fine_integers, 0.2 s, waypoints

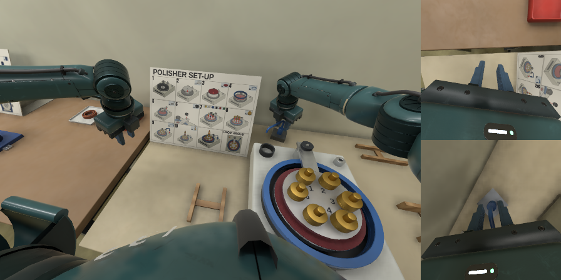R 669 -178 846, 22 -22 -95, -72 -70 -1, 30. L 392 345 934, 10 33 -94, 96 -26 1, 27. Base. Head 12 45. Camera 109 17 1266, 69 15 -71, 21 -98 0
66908,-17753,84624,27558,-11668,4409,2990,39175,34541,93367,-23094,-17686,-4180,2717,0,0,0,2101,7850

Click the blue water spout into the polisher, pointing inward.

66913,-17736,84610,27557,-11672,4412,202,39176,34543,93362,-23093,-17686,-4177,2717,0,-10,0,2097,7846
